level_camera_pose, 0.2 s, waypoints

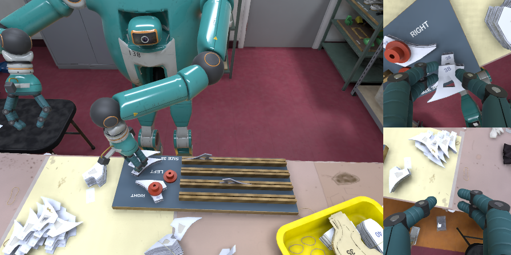R -496 529 500, -2 84 -54, -97 -14 -18, 33, tips 0 -26 145, 12 25 146, -12 25 147. L -189 628 425, 7 99 8, -81 1 59, 26, tips 0 22 145, 12 -21 147, -12 -22 147. Base. Camera 716, -1 74 67, 100 1 0
R376632375498584446403486482033t500500500i500500500m500500500 L453657356507599508419501559026t500500500i500500500m500500500 B500500500

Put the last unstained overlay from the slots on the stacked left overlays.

R376632375498584446403486482034 L452661356507599510419500558023t500498500m500501499
